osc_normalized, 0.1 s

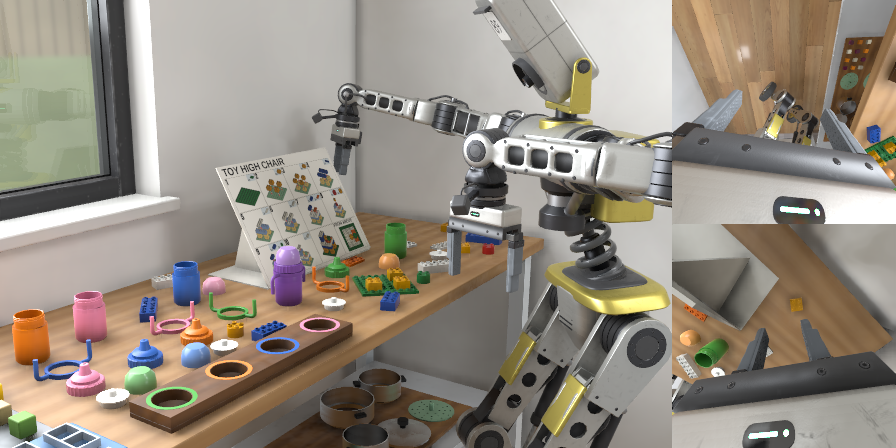R 381 -668 196, 16 3 -99, 14 -99 -1, 46. L 310 290 172, 0 0 -100, 50 -87 0, 110. Base. Camera 744 1436 545, -16 -96 -23, -99 17 0

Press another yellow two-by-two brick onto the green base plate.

[0.003, -0.037, -0.136, -0.003, -0.002, -0.027, 0.16, 0.000, 0.000, 0.000, 0.000, 0.000, 0.000, -1.00, 0.000, 0.000, 0.000]
